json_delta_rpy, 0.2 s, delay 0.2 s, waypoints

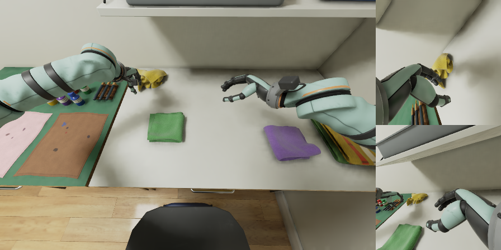R 501 -114 962, 7 85 -52, 100 -8 0, 36, tips 13 15 104, 17 64 106, 3 64 105. L 632 215 870, 8 4 -100, -99 10 -7, 37, tips 13 -15 105, 18 -64 106, 4 -64 105. Base. Head 0 41. Camera 218 0 1226, 54 0 -84, 0 -100 0

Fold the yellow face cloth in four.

{"right": {"position": {"x": -0.1, "y": -0.5, "z": -0.1}, "rotation": {"roll": -0.4, "pitch": 0.0, "yaw": 0.5}, "thumb": {"thumb_x": 0.0, "thumb_y": -0.7, "thumb_z": 0.4}, "index": {"index_x": 0.0, "index_y": -0.3, "index_z": -0.6}, "middle": {"middle_x": 0.0, "middle_y": 0.0, "middle_z": 0.9}}, "left": {"position": {"x": 4.1, "y": 5.5, "z": -2.0}, "rotation": {"roll": 2.4, "pitch": -3.2, "yaw": -13.9}, "grip": 0.46, "thumb": {"thumb_x": 0.0, "thumb_y": -0.1, "thumb_z": 0.0}, "index": {"index_x": -0.3, "index_y": -0.8, "index_z": -0.1}, "middle": {"middle_x": 0.0, "middle_y": -0.1, "middle_z": 0.0}}, "base": {"forward": 0.8, "left": 0.8, "turn_left": 0.0}, "head": {"pan": -0.1, "tilt": 0.0}}
